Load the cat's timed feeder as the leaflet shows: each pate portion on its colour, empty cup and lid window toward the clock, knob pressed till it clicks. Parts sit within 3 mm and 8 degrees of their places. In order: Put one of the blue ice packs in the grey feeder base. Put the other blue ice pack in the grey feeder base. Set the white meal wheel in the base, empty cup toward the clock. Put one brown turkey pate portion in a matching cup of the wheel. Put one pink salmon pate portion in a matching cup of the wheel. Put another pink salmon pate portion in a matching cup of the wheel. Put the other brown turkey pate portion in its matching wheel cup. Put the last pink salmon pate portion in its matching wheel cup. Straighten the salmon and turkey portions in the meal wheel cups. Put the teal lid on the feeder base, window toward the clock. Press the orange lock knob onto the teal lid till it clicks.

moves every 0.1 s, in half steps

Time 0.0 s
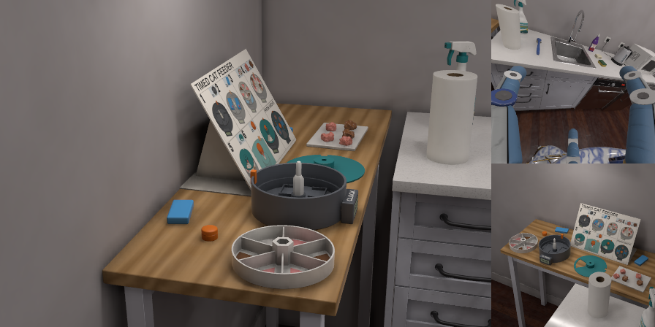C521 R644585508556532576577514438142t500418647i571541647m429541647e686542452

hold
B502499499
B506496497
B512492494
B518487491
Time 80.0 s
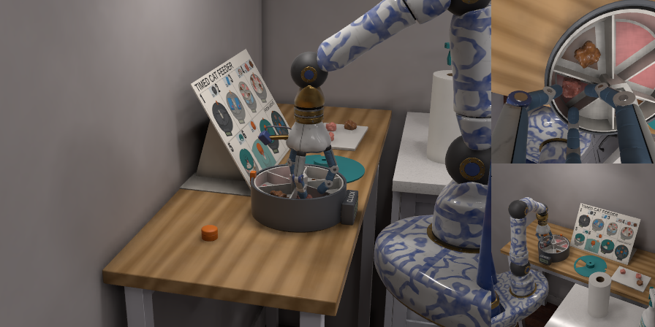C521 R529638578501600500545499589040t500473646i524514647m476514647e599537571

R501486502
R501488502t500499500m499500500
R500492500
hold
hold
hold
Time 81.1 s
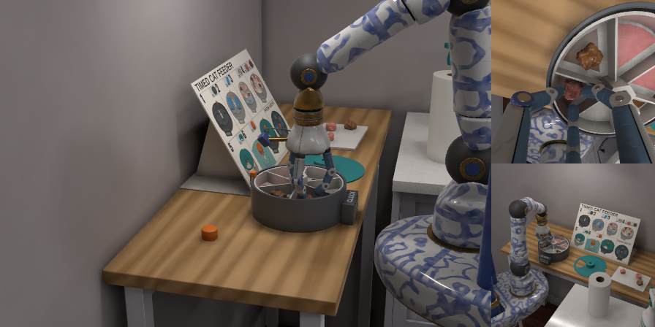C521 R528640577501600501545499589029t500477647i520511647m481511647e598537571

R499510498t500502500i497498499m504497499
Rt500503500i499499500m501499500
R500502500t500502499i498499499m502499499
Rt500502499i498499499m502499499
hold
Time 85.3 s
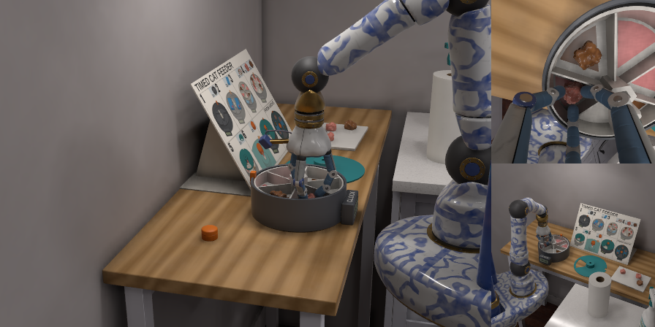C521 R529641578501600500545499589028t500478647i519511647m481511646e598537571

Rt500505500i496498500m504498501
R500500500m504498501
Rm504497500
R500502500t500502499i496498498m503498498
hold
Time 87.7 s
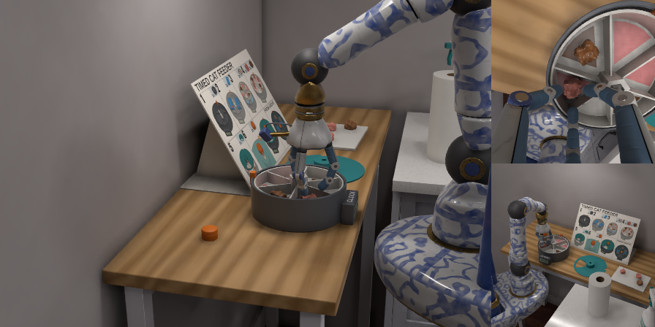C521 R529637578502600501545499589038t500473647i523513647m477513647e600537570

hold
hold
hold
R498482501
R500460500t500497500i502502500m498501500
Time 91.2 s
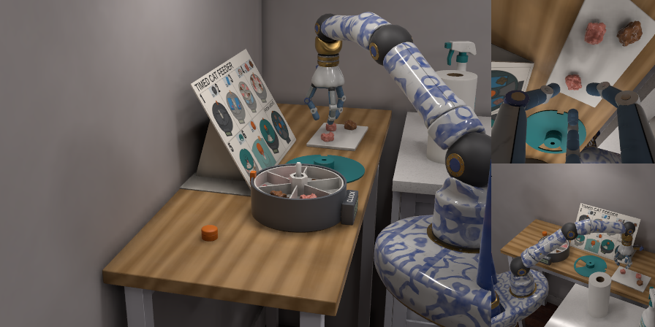C521 R552639709501600500593499463046t500469647i527515647m473515647e578575632

hold
hold
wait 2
R498514501500502500500
R500528503
R501544502
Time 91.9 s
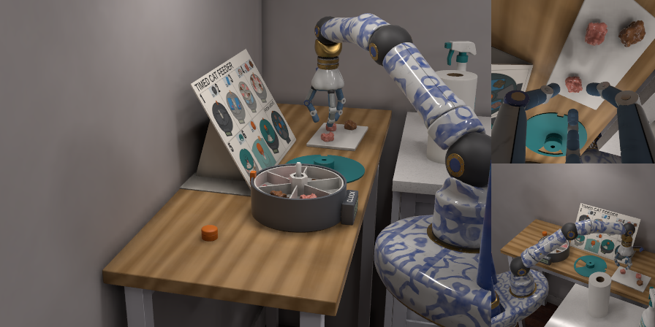C521 R552642709501600501593499463046t500469647i527515647m473515647e578575632

R503552500
R500548500
R500536500t500503500i498499500m503499500
R500520500t500509500i493496500m507496500
R500508500t500512500i490494500m510494500
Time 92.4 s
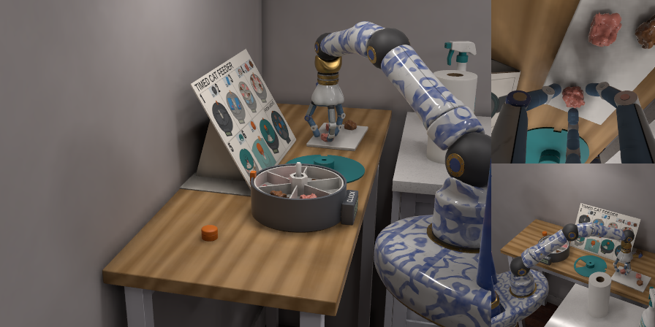C521 R552652709501600500593499463040t500473647i525514647m476514647e577577633

Rt500503499i497498499m503498499
Rt500504498i495497498m506496498
Rm505496497
Rt500505499i495498499m506496498
R500496500t500504499i497499499m504497498
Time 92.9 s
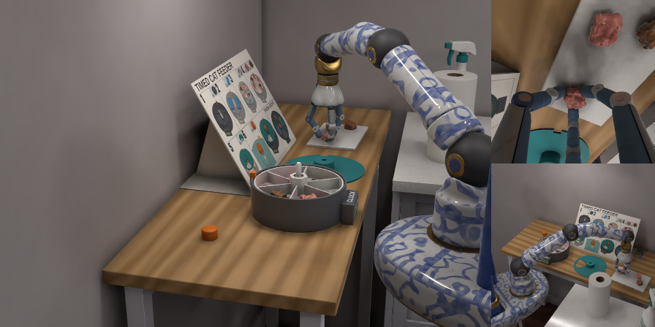C521 R552653709501600500593499463030t500478646i520511646m480512646e577577633

R500482500
R499464496501500502500
R492446473510494507500
R482438446520488510500
R473438422527484512500
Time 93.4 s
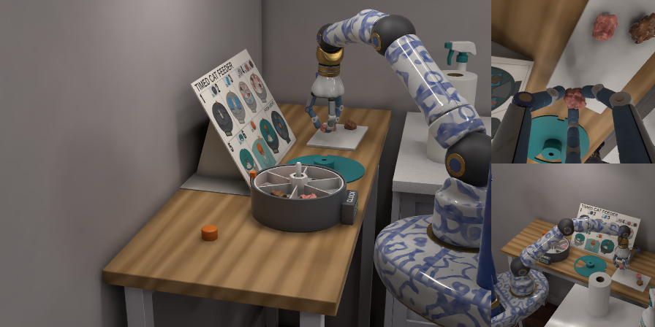C521 R550643704497600508594506467030t500478646i520511646m480512646e578565624

R472446413528482514500
R470454405525480513500
R467462397520480510500m504496499
R463474395512480506500
R462482394505478504500
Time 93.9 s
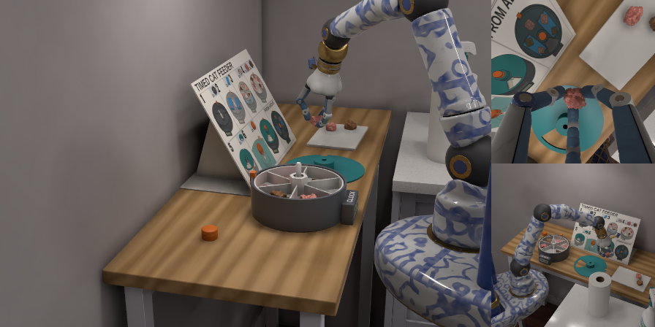C521 R541632680484595527597520486030t500478646i520511646m480512647e587544597

R462490394500476500500i496498499m505496498
R462492394497476500500t500504498m506496497
R460494395497478500500
R460494395497478500500
R462494394497478500500
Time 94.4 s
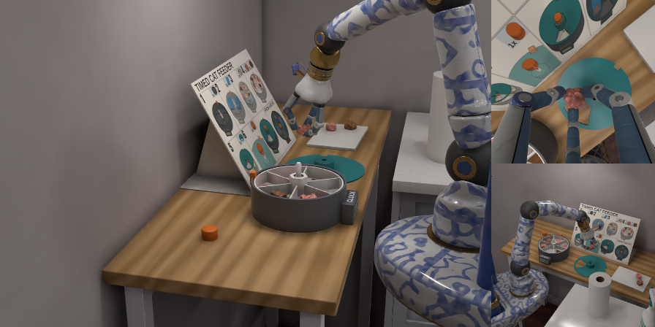C521 R531630653478595524598521506029t500478646i520511646m480512646e594539583

R462494394497478500500
R462494394498478501500
R460494392497476500500
R460496392495476494500
R458496396492478486500t500504499m504496498
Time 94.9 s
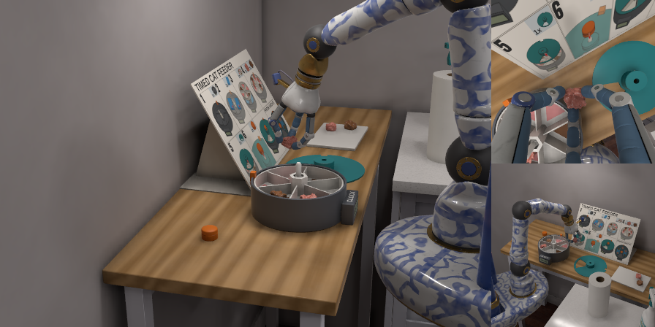C521 R520629625475595518595520526029t500478646i520511646m480512646e599537575

R459498400489480478500i495497498m505495498
R462500408485480474500
R467500417485482471500i496498498
R469502430487486473500m506496498
R478510449490490480500
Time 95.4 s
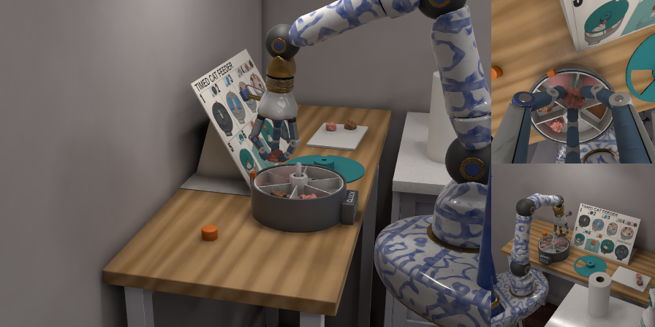C521 R511628602496600505592502540029t500478646i519511646m480511646e587540577

R488518471492494489500e469512516
R496514488t500504499i498499499m504497498
hold
hold
hold
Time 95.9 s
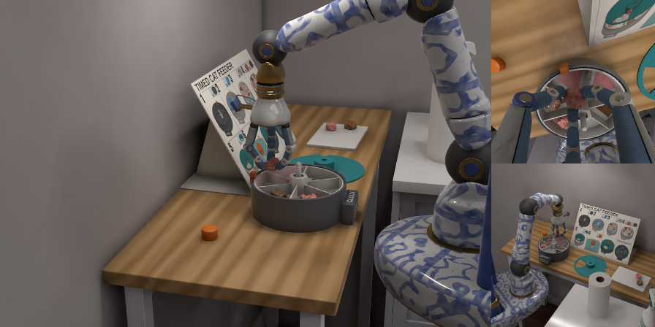C521 R510631598501600501591499542029t500478647i520511646m480512646e583541579

hold
hold
R500512500499498498500
R500526500
R500536500499500498500
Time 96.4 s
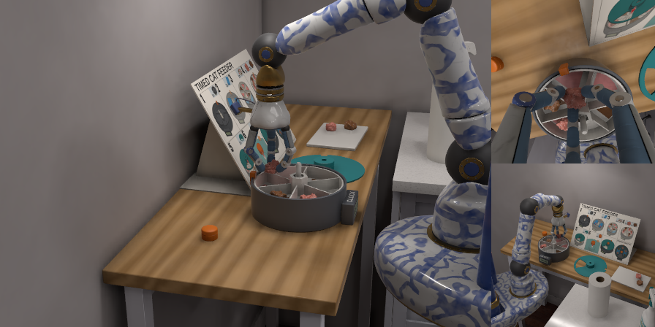C521 R510634598501600500590499543029t500478647i520511646m480512646e582542579

R500538500
R500532500
R500524500t500503499m503497499
R502514499t500501500i499500500m501499500
Rt500499500i501500500m499500500
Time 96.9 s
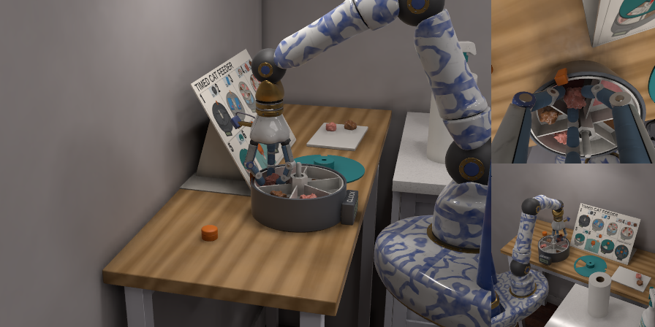C521 R510641598502600500590499543030t500478647i520511646m479512647e579543580

Rt500499500i501501500m499501500
Rt500498500i502501500m498501500
hold
R500496500t500498500i502501500
R500492500t500498500i502501500
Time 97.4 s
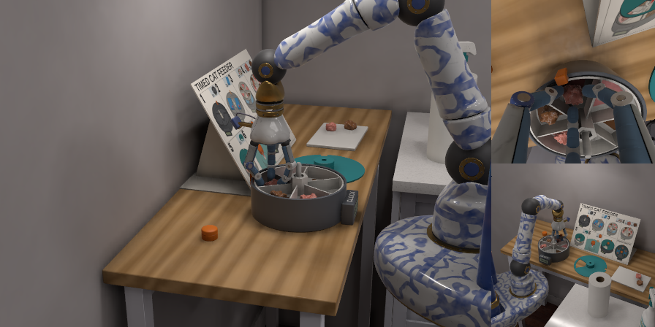C521 R510641598502600500590499543035t500475647i522512646m477513647e580543580

R500488500t500498500i502501500
R501486502t500497499i502502500m498501499
R501484502
R500486500t500498500m498501500
R500488500i501501500
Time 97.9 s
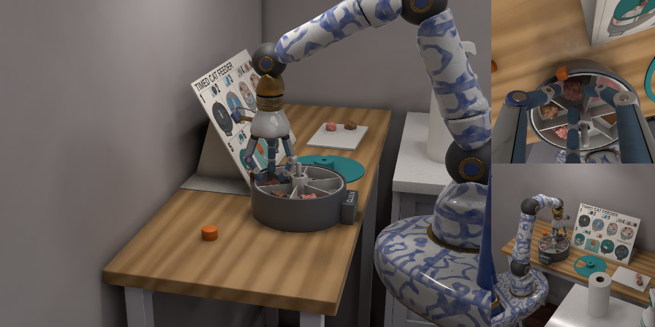C521 R510637598501600500590499543041t500471646i524514646m476514646e581542580

R500492500
hold
hold
hold
R500510497t500505500i497498500m505498500
R502520496498498501500
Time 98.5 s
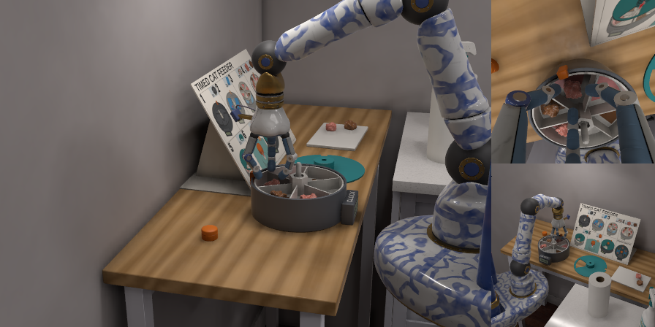C521 R510637597501600500590499543040t500472647i524514646m476514647e581542580

R502522496t500506500i497498500m505497500
R502516499t500505500i497498500m504497500
R500508500i497498500
Rt500501499i500499500m501499499
R500500500t500503499i498499499m503498499
Rt500502500i499499500m502499500
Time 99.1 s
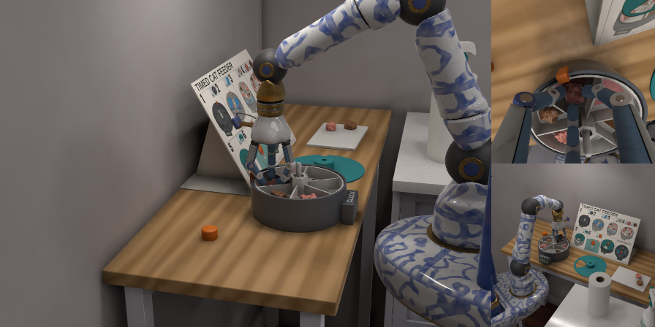C521 R510641597501600499590499543027t500480646i520511646m482510646e580543580

Rt500504501i497498501m503498501
R500500500m503498501
Rt500499500i496498500m499501500
Rt500502499i498499499m503499499
Rt500504498i497499498m504498498
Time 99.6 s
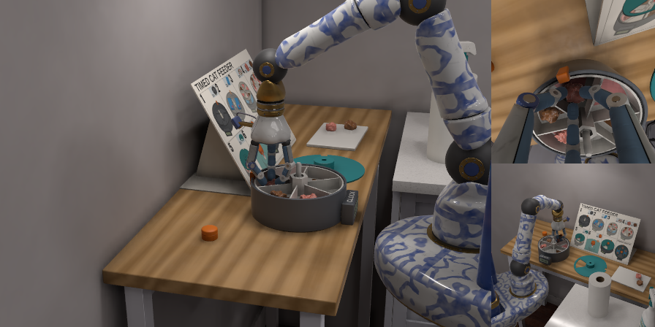C521 R510641597501600499590499543022t500482647i517509647m484509647e580543580

hold
Rt500502499
Rt500501500i499500500
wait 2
R498502501500502500500
R497502500502502499500
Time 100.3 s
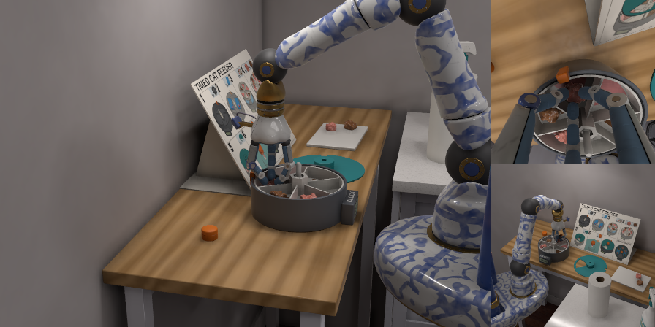C521 R510641597501600499590499543018t500485646i516509646m485509646e580543580

R497502500
R497502500
Rt500499500i500501500m501499499
R499500498t500496501i501501501m498501500
R499498498t500494501i503502501m497502500
R500496500i502501501
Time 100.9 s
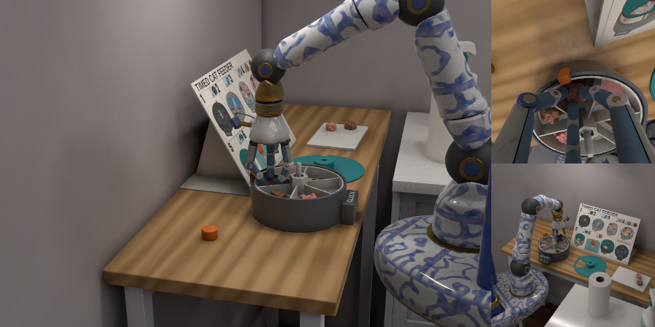C521 R509640597502600500590499543022t500481647i517510646m484510646e579543580

R500492500t500495500i504503500m496502500
R500488500t500498500i502501500m498501500
R501486502t500495500i505503500m495503500
R502484503
R502486503
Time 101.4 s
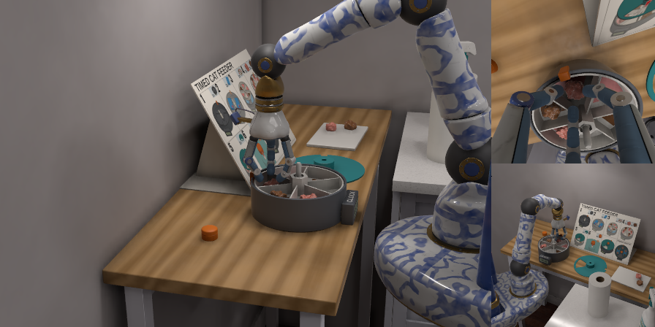C521 R509638597501600500590499543035t500474647i522513647m478513646e580542580

R501490502
R500494503
hold
hold
hold
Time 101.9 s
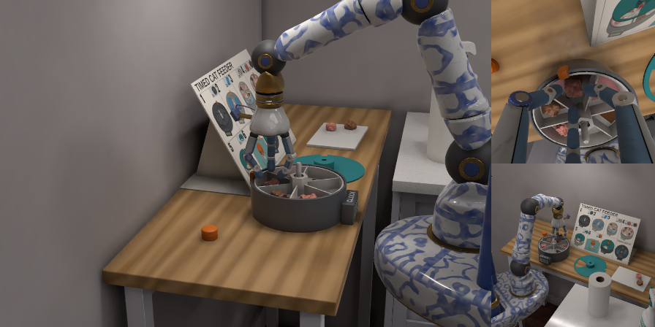C521 R510636598502600500590499543038t500473647i523514647m477513646e581542580

R500482500
R500460500t500497500i502501500m498501500
R504430502t500492500i507504500m493504500
R506414511500498500500
R522432541504490502500
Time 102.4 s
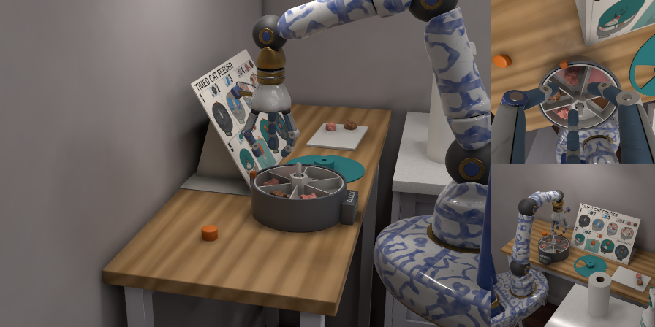C521 R510622599501600500590499544051t500466647i529517647m471517646e585541578

R538462576507484502500
R550486598508478501500
R550496602511476502500
R550500602511476502500
R552500604511478502500
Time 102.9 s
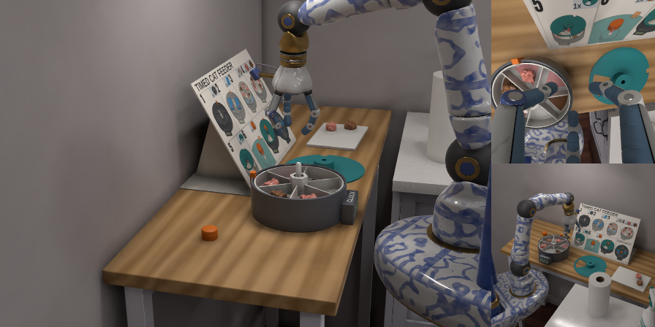C521 R523619624498600508579497561054t500466647i530518647m470517646e592539579

R552502604511478502500
R550502602513476500500
R552500601513476500500
R550500602513476500500
R550502602513478500500
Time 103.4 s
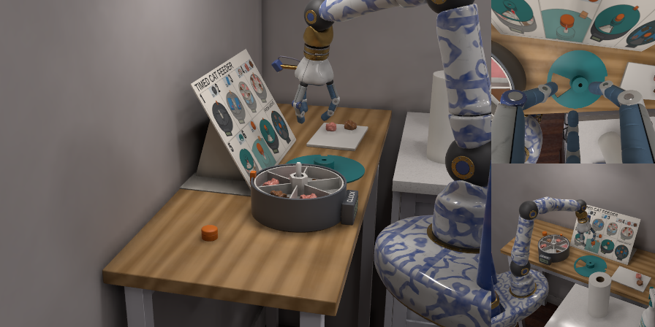C521 R536619651494598517565491575054t500466647i530518647m470517646e595539583

R550502602512478499500
R552500601513476497500
R552500601513476497500
R550502602513478497500
R550502602513478497500
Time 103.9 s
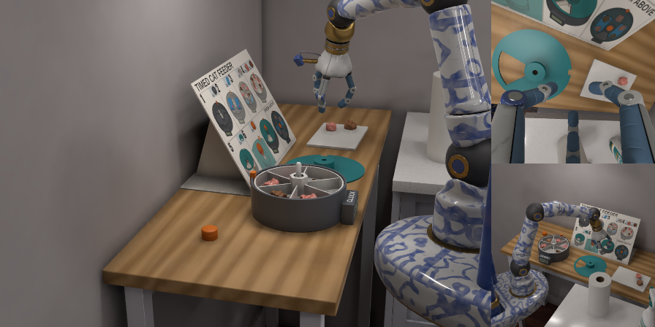C521 R550620677491596525548482586054t500466647i530518647m470517646e594541592

R549504604513478497500
R548506602512478499500
R544514604508478501500
R542520604505480504500
R537528605501480504500
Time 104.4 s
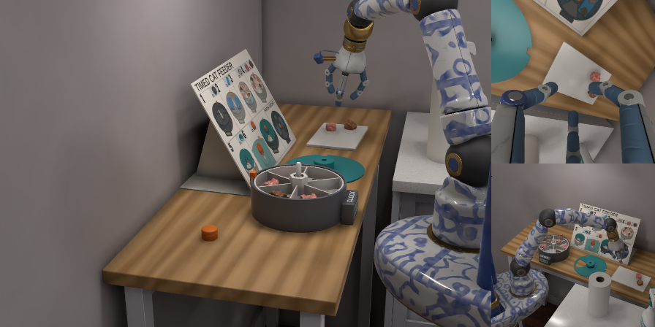C521 R562623704485595529531477592054t500466647i530518647m470517646e594547608

R532534604499482506500
R529540604498482507500
R526542601496482508500
R524544597496484508500
R521542587497486510500
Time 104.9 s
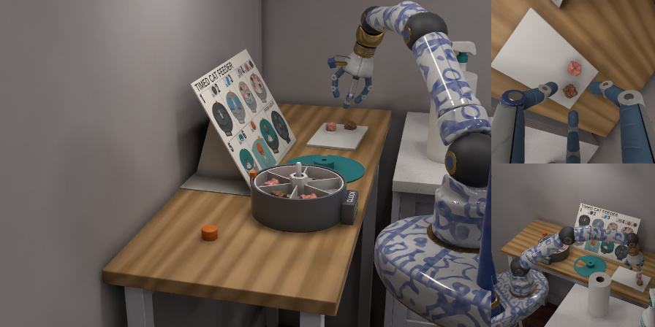C521 R569633730476594522518482597054t500466647i530518647m470517646e597568634

R514540557
R506534531501496504500
R500518510501498502500
hold
hold
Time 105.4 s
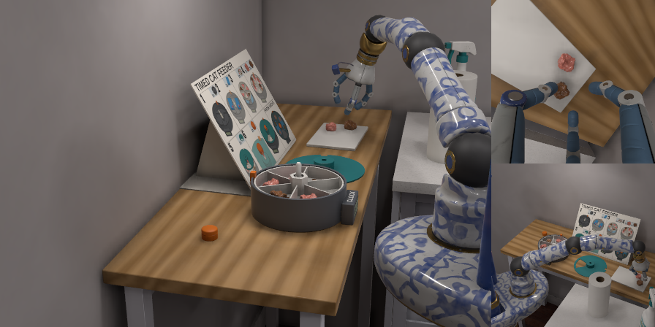C521 R570639736472594521515483597054t500466647i530518647m470517646e599581643

hold
R498500501
hold
R500506500
R499520498
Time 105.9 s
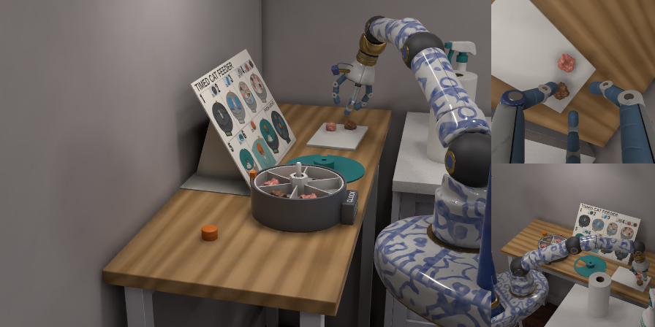C521 R570640736472594521515483597054t500466647i530518647m470517646e599581643

R498534501
R498546501
R498548501
R500542500
R500528500t500506500i495497500m505497500
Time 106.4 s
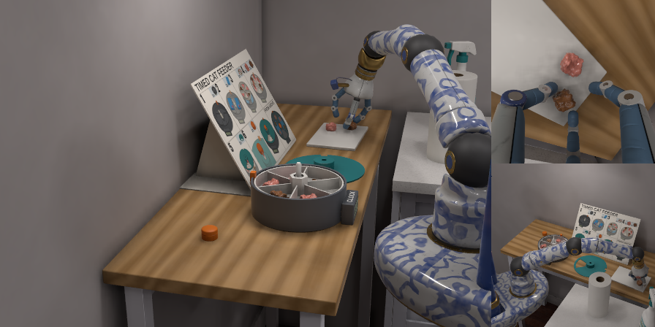C521 R570651736472594521515483597053t500466647i530517647m470517646e599582643

R500514500t500512500i490494500m509494500
Ri490494500m510494500
Rt500504499i495497499m505497499
R500500500t500504498i495497498m505497498
Rt500507498i494497498m507495497
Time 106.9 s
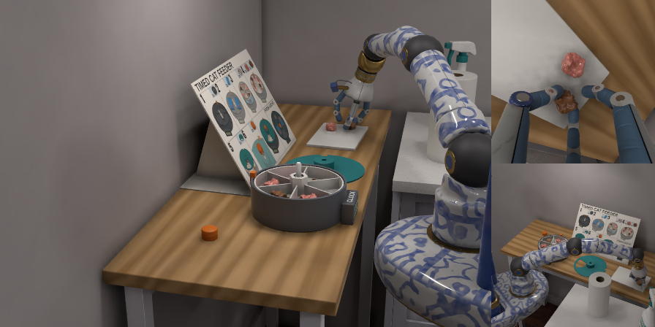C521 R570652736472594521515482597033t500475646i519511646m478514646e599583644

hold
R499492496m505494498
R500478490m505493498
R497472472
R492478443
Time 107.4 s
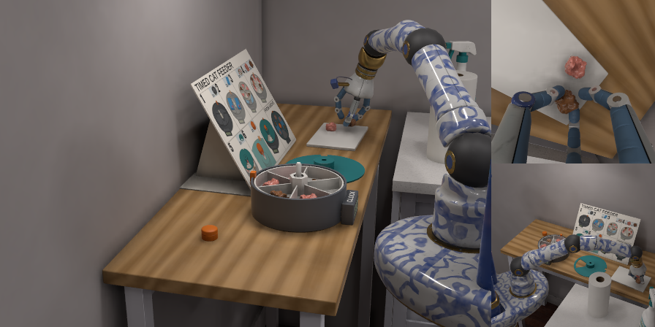C521 R569648733472594521515482597029t500477647i515509645m479515647e599578641

R489490420
R490500412
R494512429t500502499m502496499
R496522458t500501500m501500500
R498522484t500499500i501501500m499501500
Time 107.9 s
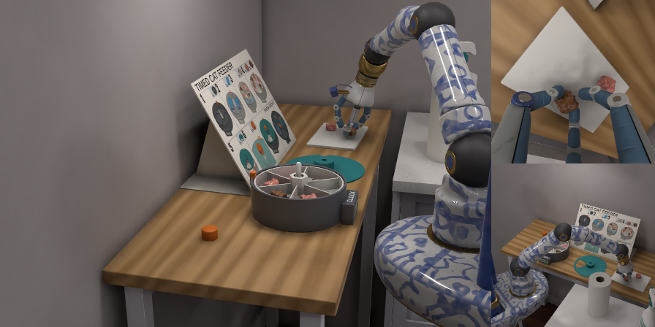C521 R567650716472594522515482597030t500476647i515509645m478515647e599562629

Rt500498500i502501500m498501500
R502500499497494492500t500500499i501500500m500499500
R503496498492488483500t500499500i501501500m499500500
R503498498487480473500t500494500i507504501m495502500
R504500495483474465500i509505501
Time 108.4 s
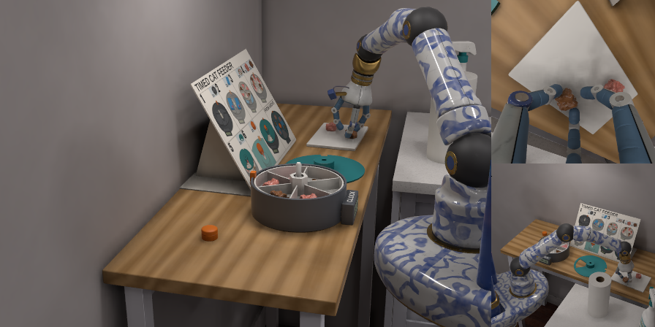C521 R568651715484598513502488599039t500471647i520512645m474517647e596565631

R505504496481472465500i508504501m496500499
R504506495481476469500m500498500
R503508498486484478500t500507500i495497501m506495500
R502506499494492489500t500513500i491495501m510493500
Rt500507499i496498500m506497499
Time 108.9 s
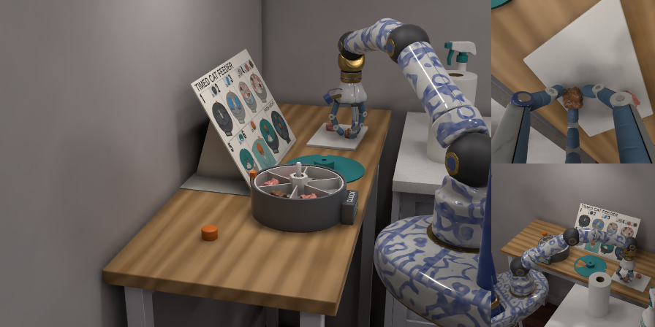C521 R569652714502600500486500599032t500477647i520511647m478513647e589575637

Rt500504498i496498498m506497498
Ri497498498m506495497
Rt500505498i495497498m507494497
hold
R499490498i496498499
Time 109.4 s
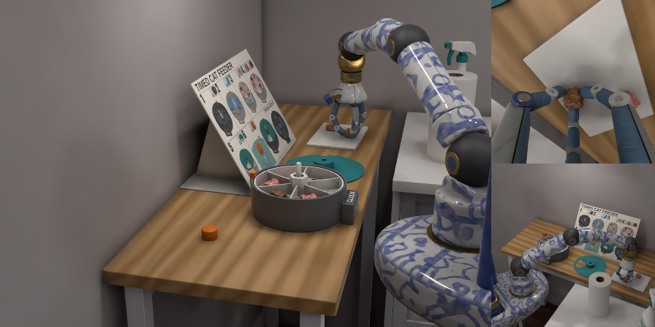C521 R569652714502600500486500599030t500477646i518510646m479513647e589575637

R499472498t500504499i497499499m505495498
R498456481504494502500i498499499m504495498
R496446452512486506500
R493444422520480507500
R491448406524476509500
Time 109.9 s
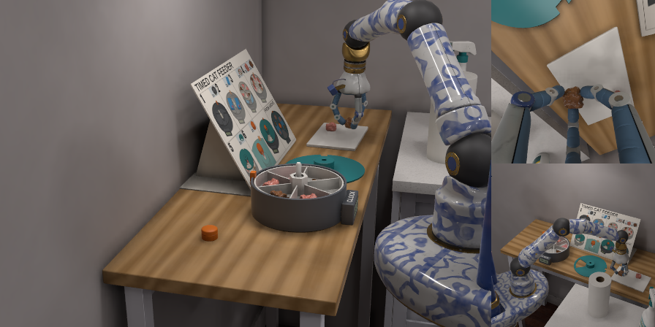C521 R568641703497599511476489596030t500477647i519511646m479513647e591560625

R488454398523472507500m505495498
R487460394522470506500t500505498i497499499
R482468393520466503500m506494497
R476474393513464500500
R474480399508464497500i497498499
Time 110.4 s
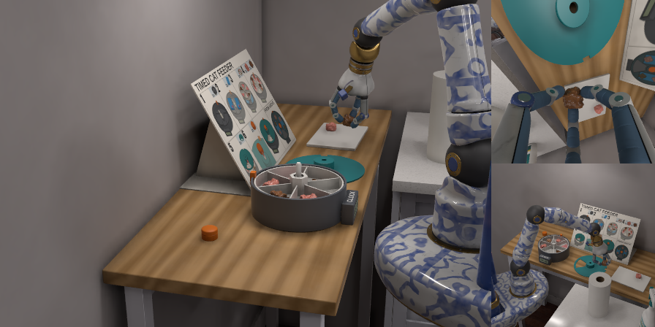C521 R563632677488596527450471582030t500477646i518511646m479512647e600541594

R470486405505462496500
R467490407502460496500
R466494410501460494500
R466494413500462493500
R466494413498462494500
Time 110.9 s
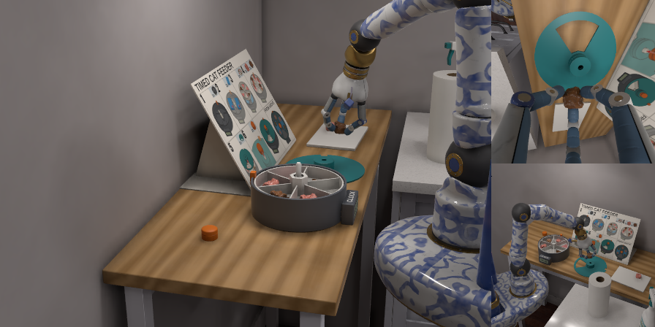C521 R554630653484595525424472558030t500477646i518510646m479512647e605537577

R466494410499460496500
R468494411500460497500
R466494413502460496500
R466496413500462493500
R468496411497464490500
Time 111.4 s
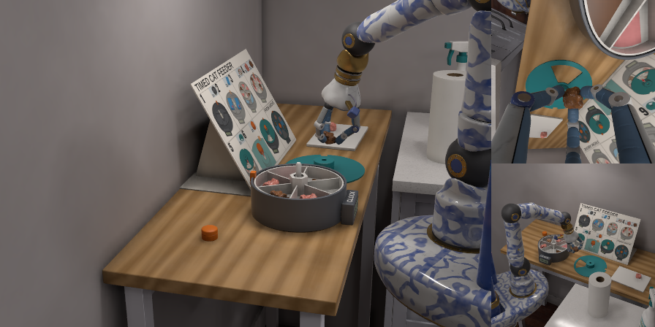C521 R545628630481596520407475528030t500477646i518510646m479512647e610536566

R470496415492464486500
R472498421488468481500
R474498427486470478500
R475500431485472477500
R477500437484474479500
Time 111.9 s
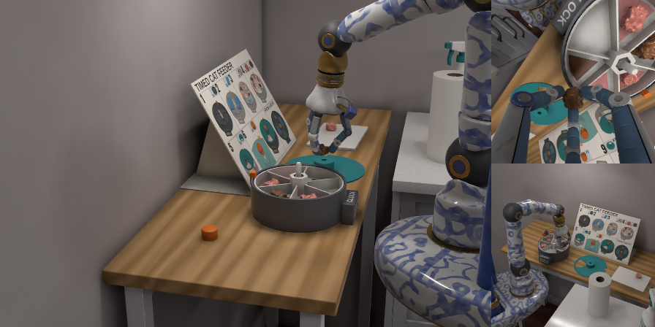C521 R538628610494600506400494502030t500477646i518510646m479512647e608536567

R482506451487480483500
R490514467489488488500
R494516482494494495500
hold
hold
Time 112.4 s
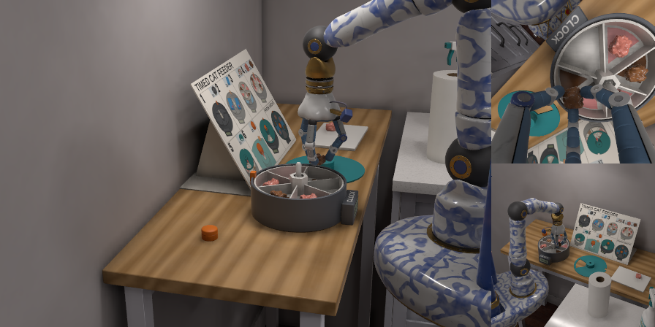C521 R536630604501600500400501494030t500477646i518510646m479512647e603537572

hold
hold
hold
R501514502i498499499m505493497
R500530503
R500538503501500502500
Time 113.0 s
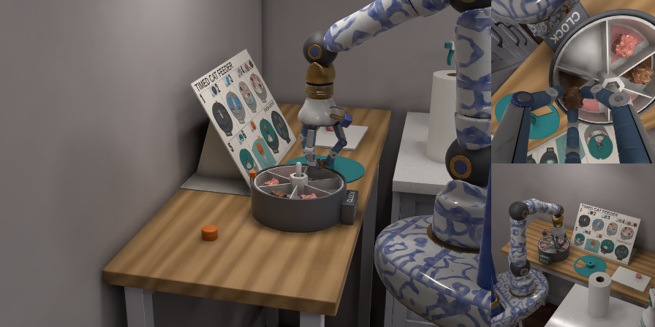C521 R536634604501600500400501494030t500476646i518510646m479512646e602537573

R501538502
R500532500
R500526500t500504499i499499500m504496498
R498514501t500501500m502499500
R500506500t500499500i501500500m499500500
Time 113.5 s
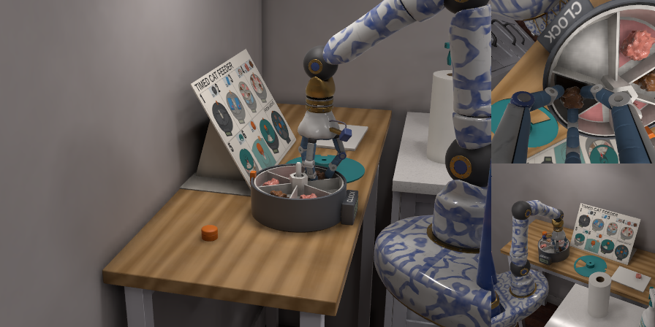C521 R536641604500600500400500494031t500476647i519510646m478512647e600537575

Rt500499500i501501500m499500500
Rm499500500
R500498500i501501500
R501496502t500499500i502501500m498501500
R501492502t500498500
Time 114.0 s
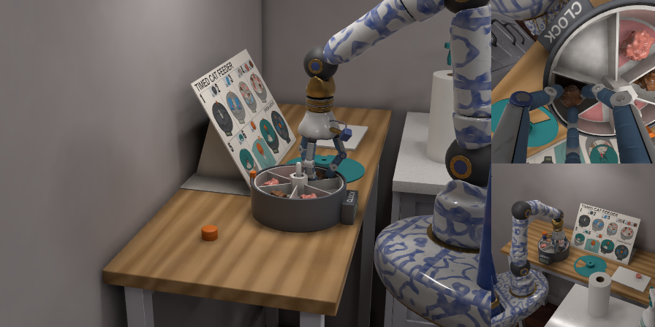C521 R536641604500600500400500494035t500474647i521512646m477513647e600537575

R500490500
R500486500t500497500i502501500m498501500
R500484500i503502500m499501500
R500484500
R500488500
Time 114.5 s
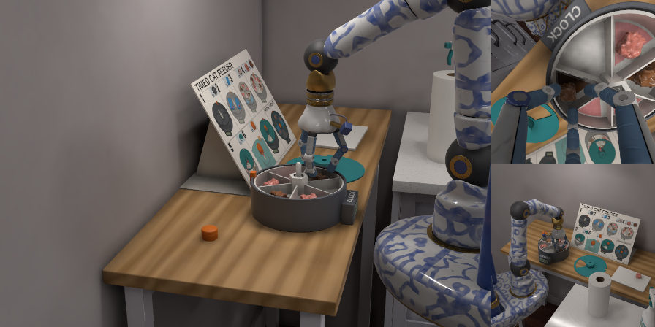C521 R536637604500600500400500494041t500471647i524514646m475514647e601537574

R500492500
Ri501501501
hold
hold
R504508509498500501500t500506500i495497500m506497500
R507516515t500512500i490494500m510495500
